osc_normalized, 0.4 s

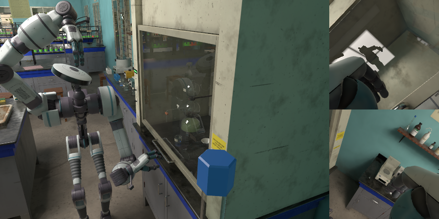R 508 9 705, 0 0 -100, 100 0 0, 119, tips 21 -14 152, 30 130 154, 6 130 155. L 614 383 80, -15 93 -34, -2 -34 -94, 39, tips 22 -28 153, 30 -87 154, 6 -88 155. Camera 1796 -60 918, -86 35 -37, 38 92 0

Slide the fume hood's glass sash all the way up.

[0.000, 0.000, 0.000, 0.000, 0.000, 0.000, -1.00, 0.000, 0.000, 0.000, 0.000, 0.000, 0.000, 0.000, 0.000, 0.000, -0.054, 0.009, -0.017, -0.006, 0.002, 0.049, 0.36, 0.000, 0.000, 0.000, 0.000, 0.000, 0.000, 0.000, 0.000, 0.000]
